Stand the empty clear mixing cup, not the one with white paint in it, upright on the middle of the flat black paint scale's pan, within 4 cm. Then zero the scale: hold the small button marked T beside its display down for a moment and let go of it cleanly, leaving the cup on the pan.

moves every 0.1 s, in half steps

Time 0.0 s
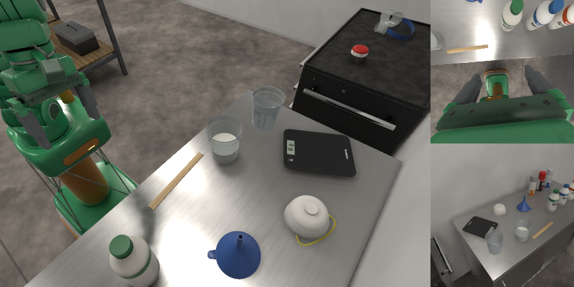C550 R423588329505598482447487416094e393529404

R500500500500500500460
R506502508500498498460
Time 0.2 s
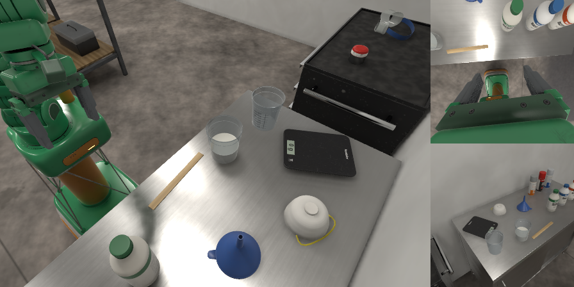C550 R423588329505598482447487416082e393529404

R520506517499496496460
R539514534499490494461
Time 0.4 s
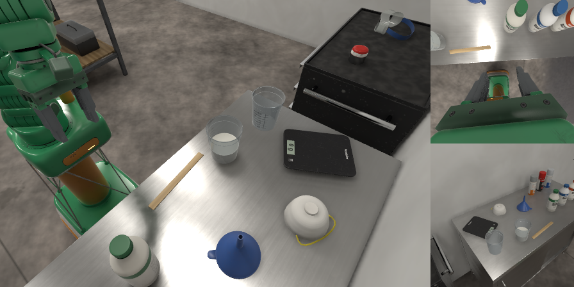C550 R426589332507598481449488415053e393530405

R557522551500486490500
R572526561499482485500
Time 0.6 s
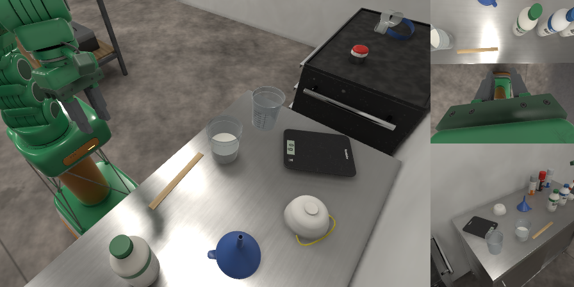C550 R433592338512598482454490412035e394531409

R578528567499480485500
R580528569499480485500
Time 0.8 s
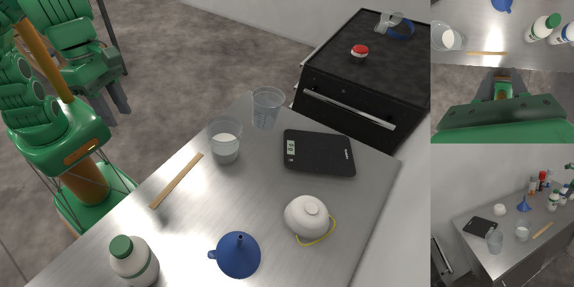C550 R442595346519597483460492409035e395534415

R578528569499482485500e507526545
R580528569500482484500e508528543
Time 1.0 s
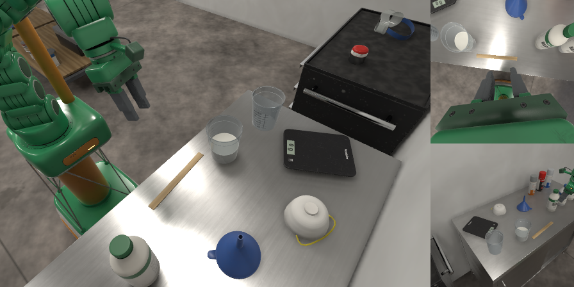C550 R450598353526595484466494406035e396536420

R579528571500480484500e507526539
R579528571500480484500
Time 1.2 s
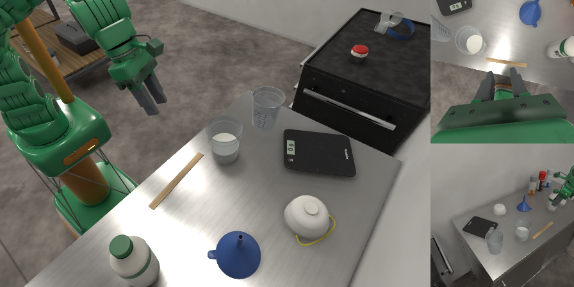C550 R459602361532594487473495404035e397539424

R580528569500480484500
R579528571500480484500
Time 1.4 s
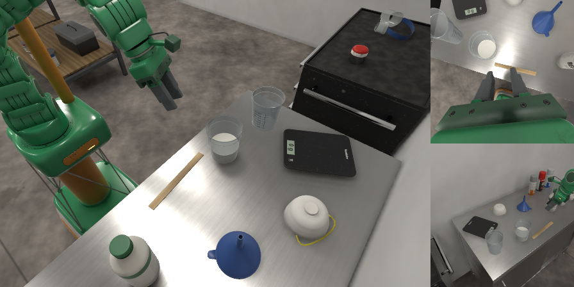C550 R468605369539592489480497402035e397542427

R578528569499480485500
R579530571499480485500
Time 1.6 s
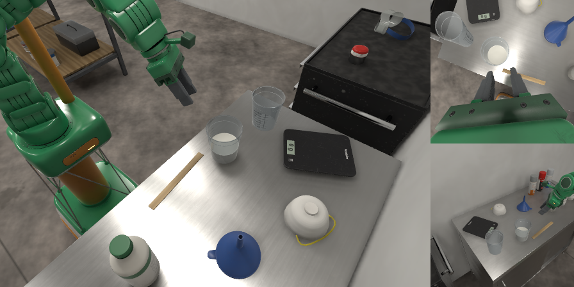C550 R477608377544590492488497401035e398544430

R579530571500482484500e515528522
R579528571500480484500e518528521
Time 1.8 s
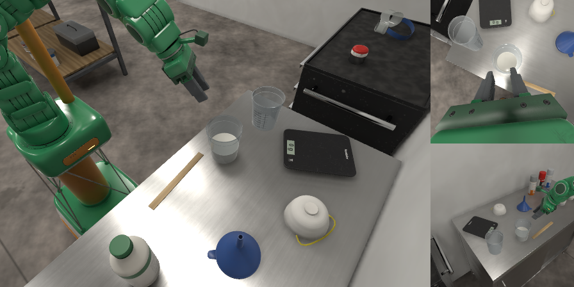C550 R485612385550587495494498400035e400547432

R579528571500480484500e519524513
R580528569500480484500e522524510
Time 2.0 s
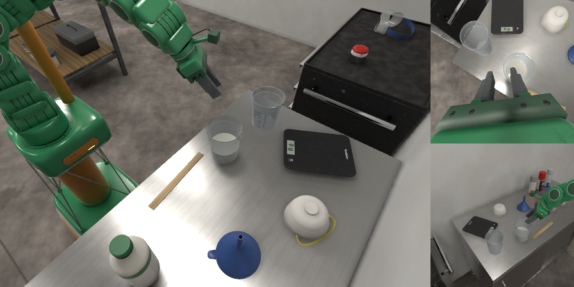C550 R494615392555584499502498400035e403549433

R579526571500480484500e525524508
R579526571500480484500e527524507
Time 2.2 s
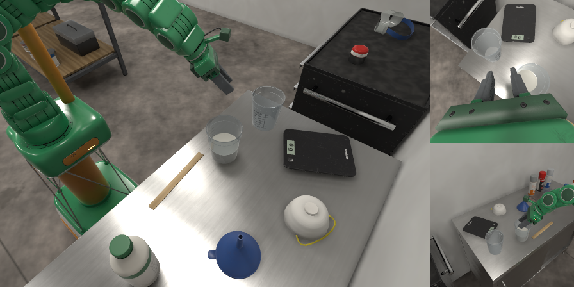C550 R503618400559581503509497400035e405552434

R577528571500480484500e531526501
R578526569500482484500e533528500
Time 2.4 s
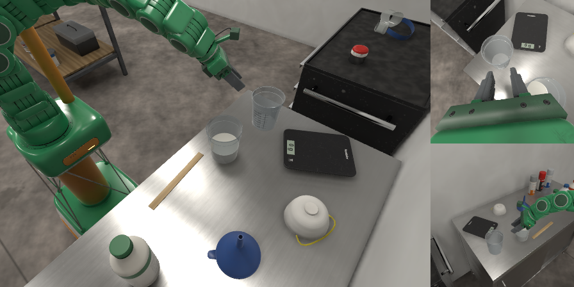C550 R509620406562578506515496401035e409555435

R575528570500482484500e536528496
R569522562500482484500e535518492
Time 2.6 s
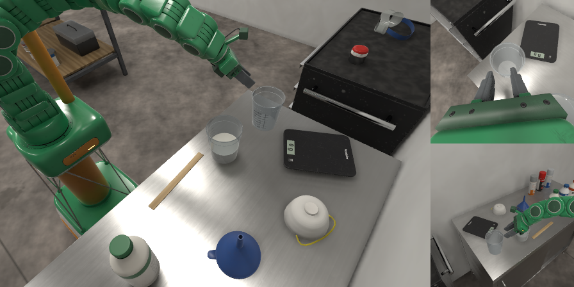C550 R519624416567574512523495403035e413558434

R557516553501484486500e534502486
R544516538500490490500e531494483
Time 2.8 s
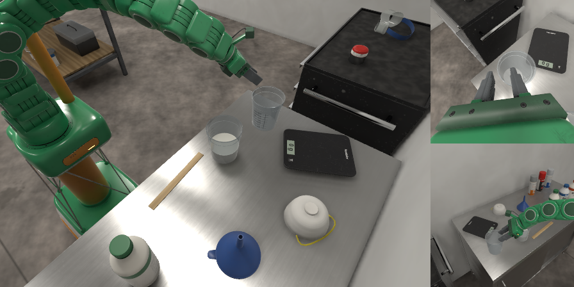C550 R525626421569571516528494404035e417558433

R531510526499492494500e521498489
R519506513
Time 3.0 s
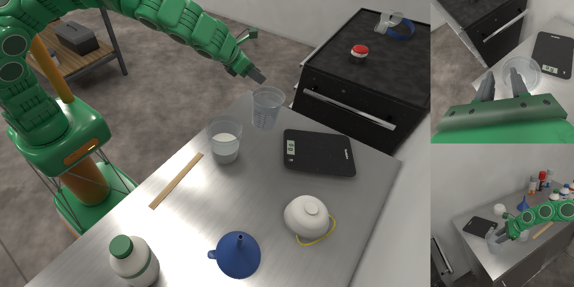C550 R528627424570570517530493405035e419558432

hold
R500500500500500498500
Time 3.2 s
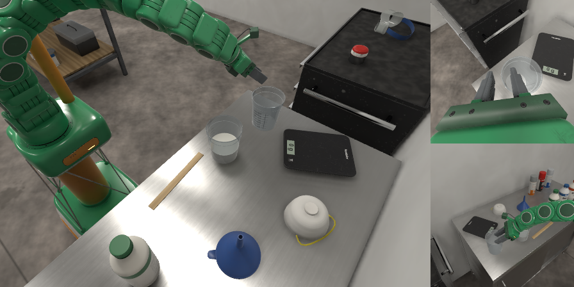C550 R529627424570569517530493405035e420558431

hold
hold
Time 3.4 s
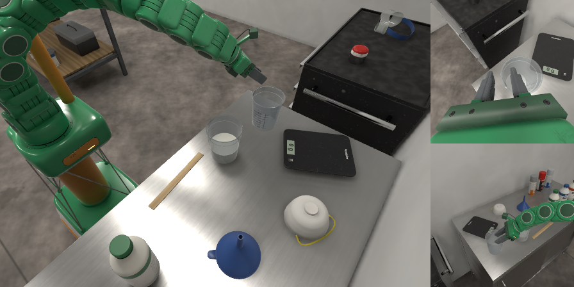C550 R528627424570569517530493405035e420558431

R500502500500500500492
R504510501
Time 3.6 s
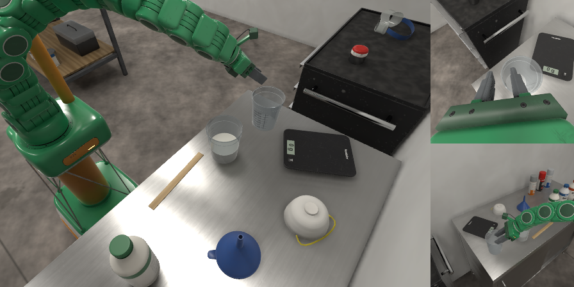C550 R528628424570569517530493405029e420559431

R507522504
R513536505
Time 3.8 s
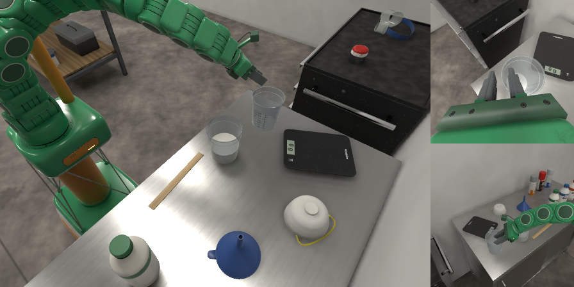C550 R530631425570569517530493405027e421560431

R517544504
R516544504
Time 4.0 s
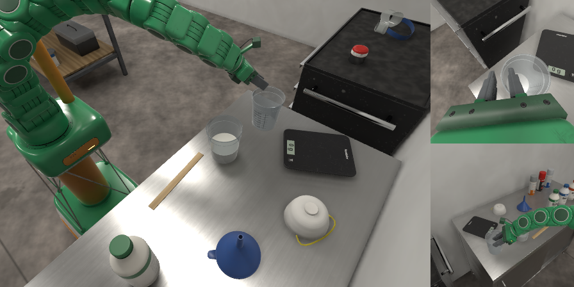C550 R532636425570569517530493405027e423563431

R514536503
R509526504
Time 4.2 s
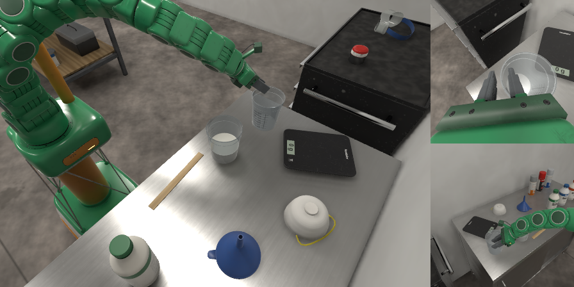C550 R533640425570569517530493405027e425565430

R505518503
R504510501
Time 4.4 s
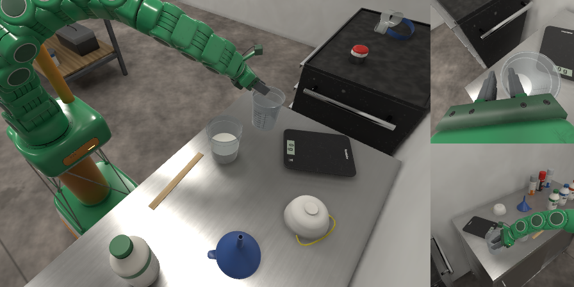C550 R533641426570569517530493405027e426567430

hold
hold
hold
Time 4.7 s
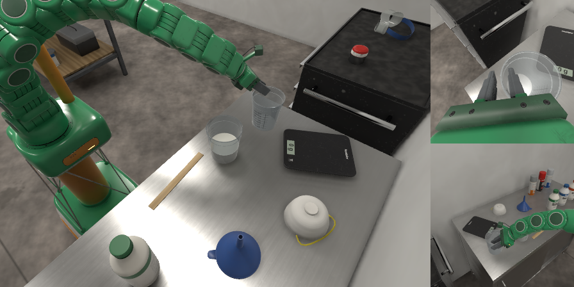C550 R534642426570569517530493405027e426567430

R500500500500500500479
hold
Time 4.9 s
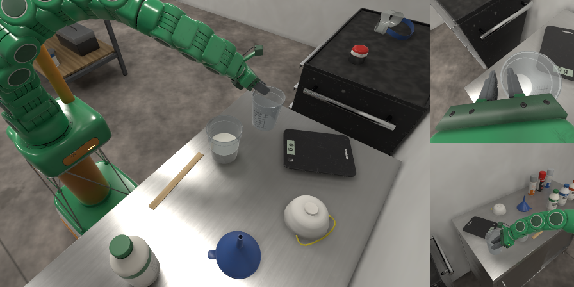C550 R534642426570569517530493405024e426567430

hold
hold
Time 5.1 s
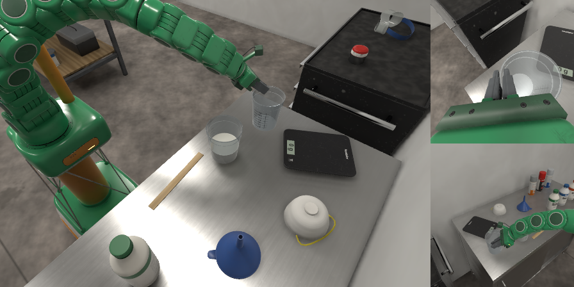C550 R534642426570569517530493405009e426567430

hold
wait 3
R498486500
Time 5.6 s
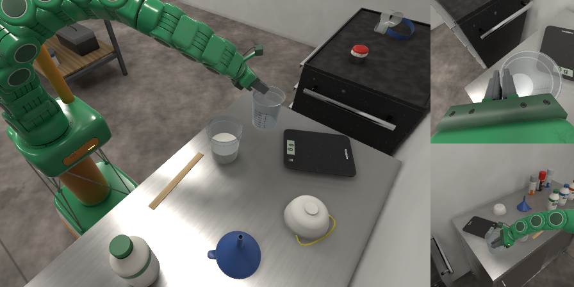C550 R534642426570569517530493405009e427567430

R500472498
R508454494
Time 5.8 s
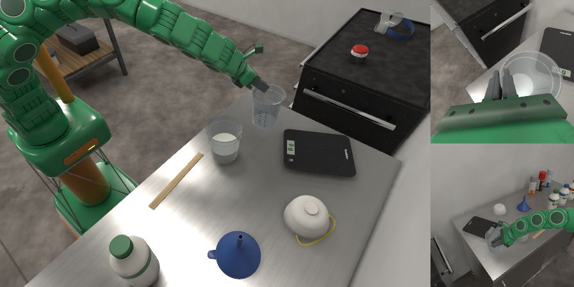C550 R534640426570569517530493405009e426565430

R516444485
R537450468500504500500
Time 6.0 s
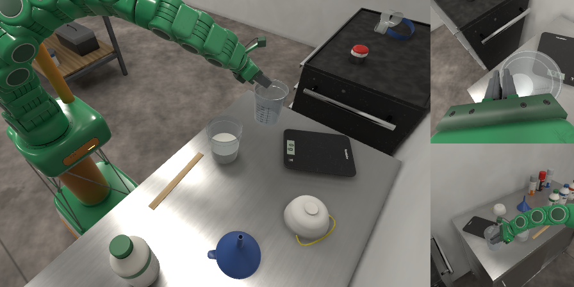C550 R535633424570569517530493405009e426562427

R559464453500506500500
R565482446502506500500
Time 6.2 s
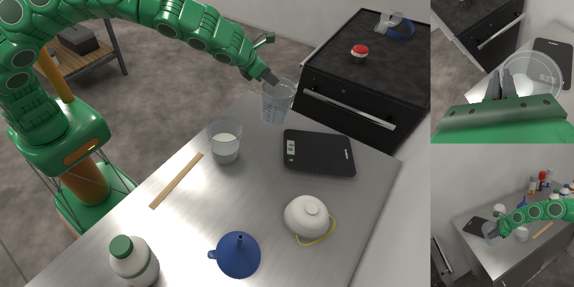C550 R542629419570570515528493404009e430562420

R563490445502504499500
R563496445500504498500
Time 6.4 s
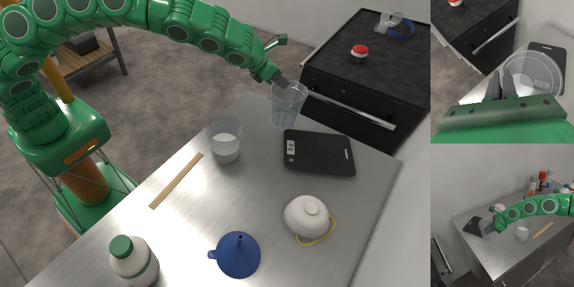C550 R548628413570570514526494404009e436564411

R565498446500506498500e555522437
R567500446500506498500e556520448
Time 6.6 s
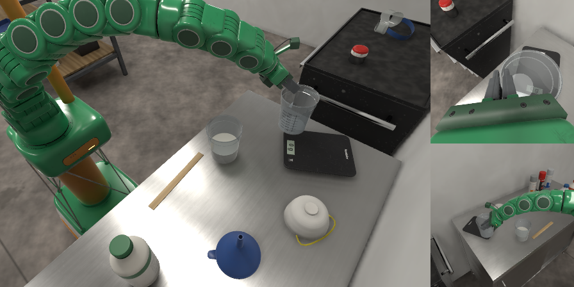C550 R556627407571570513524493403009e442566403

R570504443500506498500e560528451
R570502441500506498500e560538457
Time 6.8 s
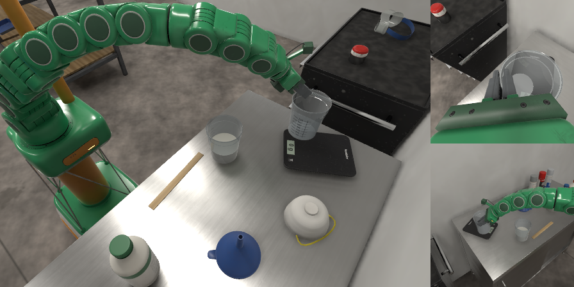C550 R563628401571569511522494403009e449569397

R565508444500508498500e558550465
R562510449499508498500e553558476
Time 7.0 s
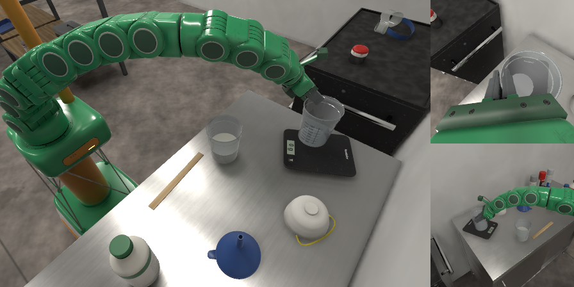C550 R570629395571570510519494402009e455574393

R549516459e545556486
R534528471500504500500
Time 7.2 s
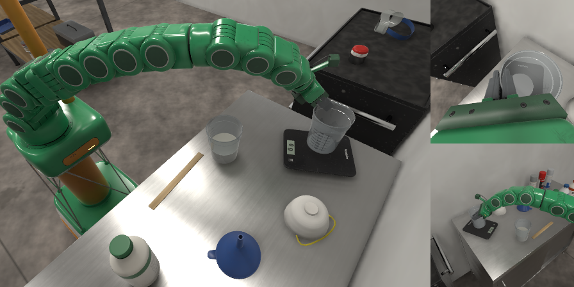C550 R575630391571570508518494402009e460581391

R520526486
R507524496
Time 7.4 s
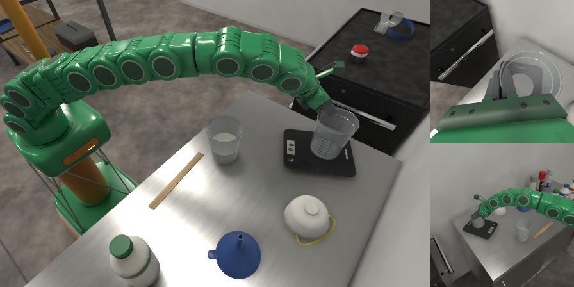C550 R579634388571570507516494402009e463586390

R502508500499500498500
hold
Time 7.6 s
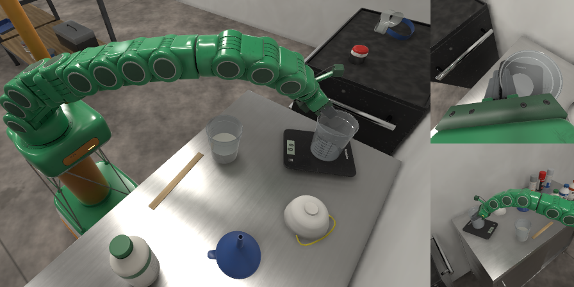C550 R579635388572569507516493402009e463586390

hold
hold
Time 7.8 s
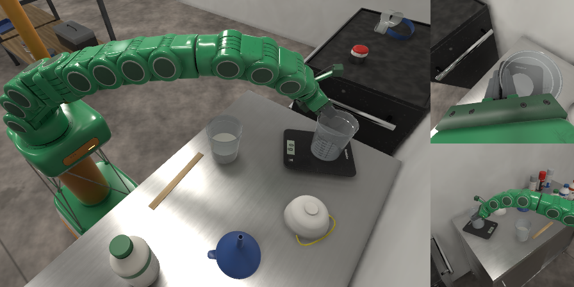C550 R579635388572569507516493402009e463586390

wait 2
R500502500
R500506500
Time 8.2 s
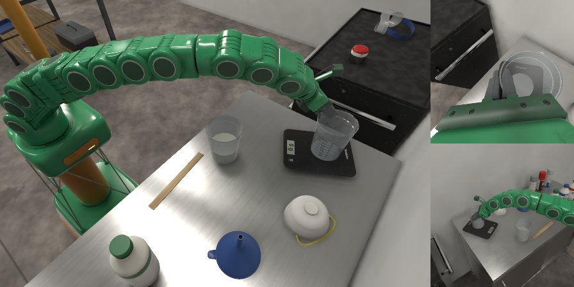C550 R579635388572569507516493402009e463586390

R500508500
R500508500
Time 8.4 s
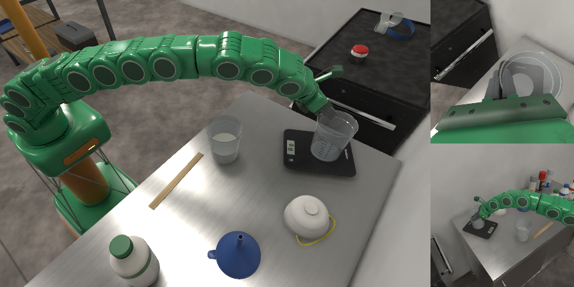C550 R579636388572569507516493402009e463586390

R500508500
R498508500
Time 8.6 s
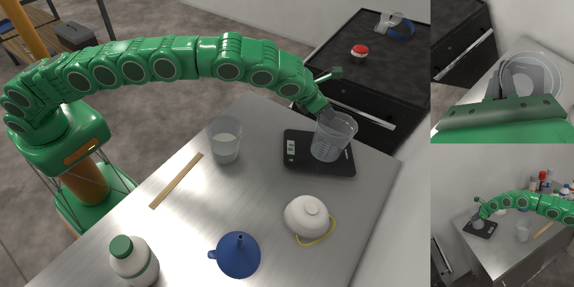C550 R579637388572569507516493402009e463587390

R498510500
R500510500
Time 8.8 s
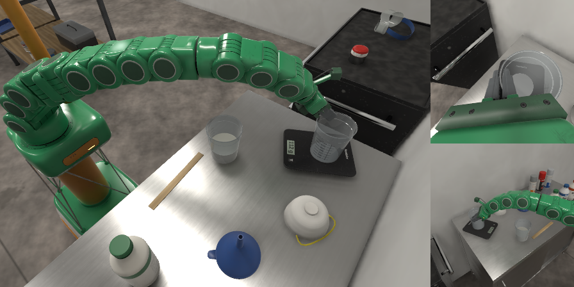C550 R579638388572569507516493402009e463586390

R500500500
hold
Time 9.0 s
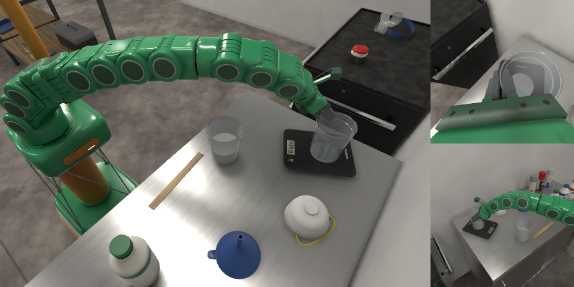C550 R579638388572569507516493402009e463586390

hold
hold
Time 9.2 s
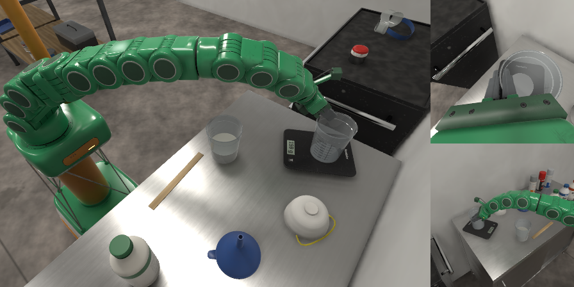C550 R579638388572569507516493402009e463587390

hold
hold
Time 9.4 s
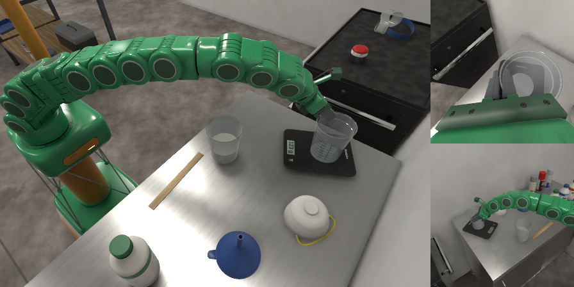C550 R579638388572569507516493402009e463587390

R500500500500500500527
hold
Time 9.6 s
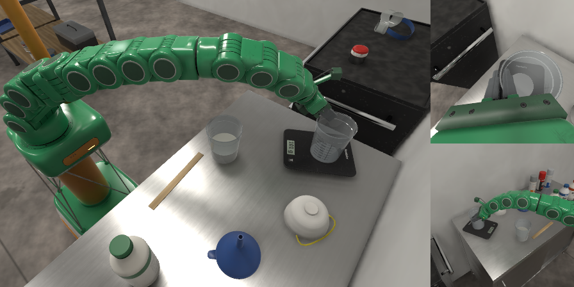C550 R579638388572569507516493402017e463587390

hold
hold
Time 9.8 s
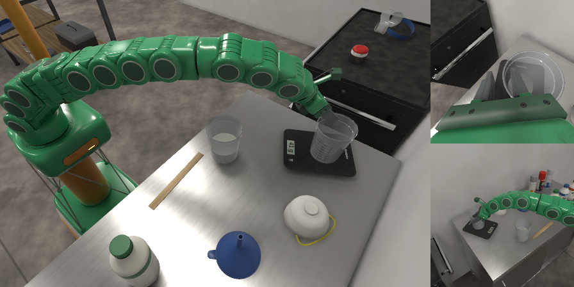C550 R579638388572569507516493402036e463587390

R498494500
R494484501
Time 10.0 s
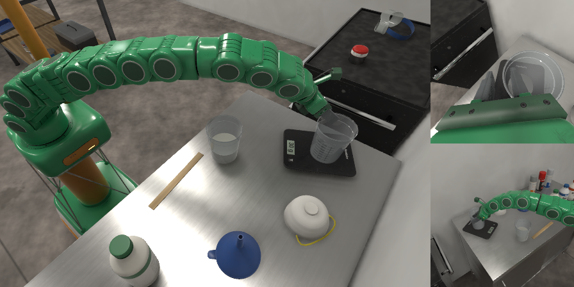C550 R579637388572569507516493402036e463586390

R488472499
R479454495
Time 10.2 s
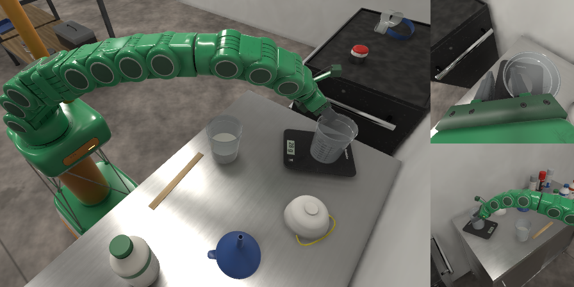C550 R578634388572569507516493402036e461583390

R466448486501500504500
R449466465502504509500
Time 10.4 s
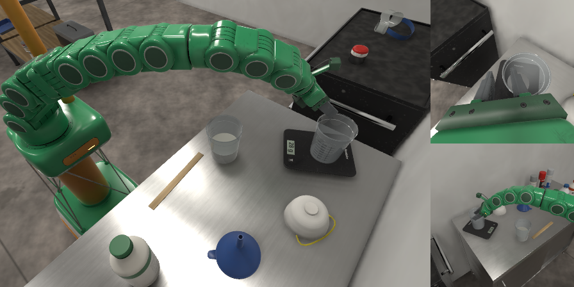C550 R574629386571570507516493402036e459578390

R434490442503506511500
R427516430504506516500
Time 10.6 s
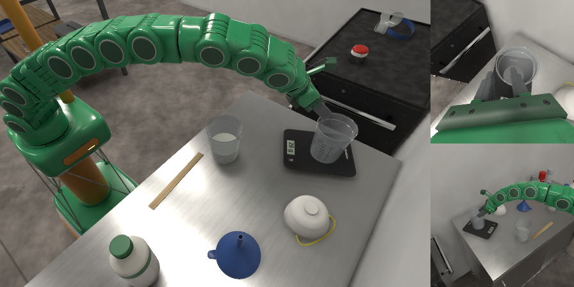C550 R567627380569572506514495401036e454571387

R430536431504506517500
R444560443504504516500
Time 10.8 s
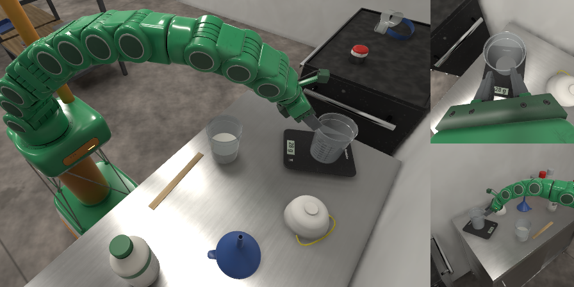C550 R559631373565576506512497401036e450568382

R457578456503504511500
R472588472502502507500
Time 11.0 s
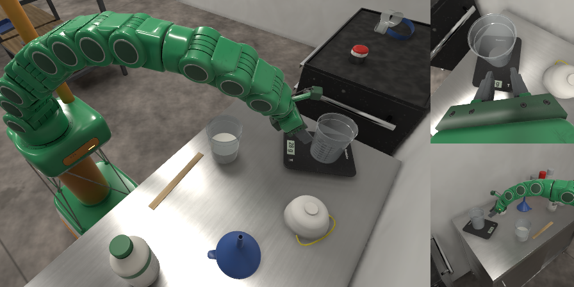C550 R554640367562579506511500401036e449569379

R486582488501500504500
R495574495
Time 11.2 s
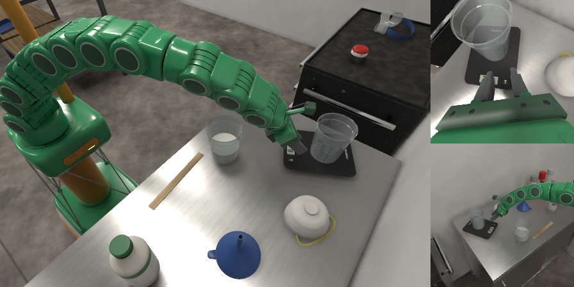C550 R552649366560579507511500401036e449573377

R499556498
R500538500
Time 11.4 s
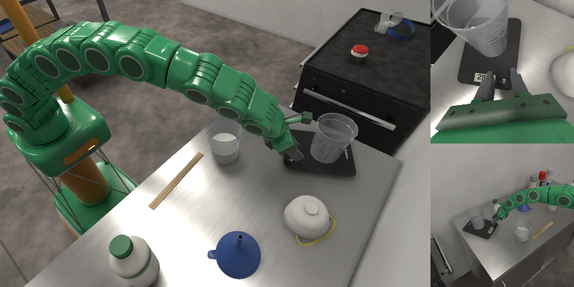C550 R552656366560580507511500401036e451577377

R500522500
hold
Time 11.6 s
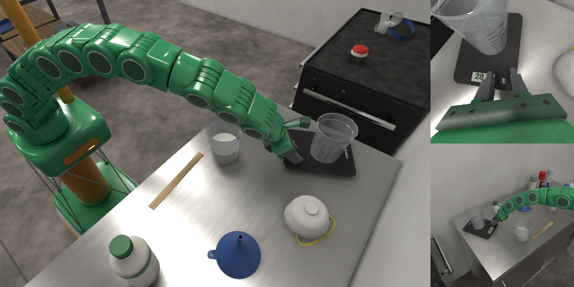C550 R552658366560580507511500401036e451578377

hold
R500498500
